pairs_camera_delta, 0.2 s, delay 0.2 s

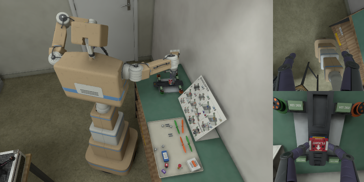R 323 -95 1703, 2 66 75, -6 -75 66, 48, tips 0 -33 146, 0 32 146. L -327 -323 1636, 1 66 75, 97 18 -17, 126, tips 0 75 146, 0 -74 147. Base. Camera 1293, -1 -66 -75

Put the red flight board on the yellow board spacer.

R: position x=+0 y=+3 z=+4 grip=-14 thumb thumb_x=+0 thumb_y=+6 thumb_z=-1 index index_x=+0 index_y=-8 index_z=-2 | L: position x=+0 y=+0 z=+0 rotation rx=-0.1 ry=+0.0 rz=+0.0 | base forward=+0 left=+0 turn_left=+0.0
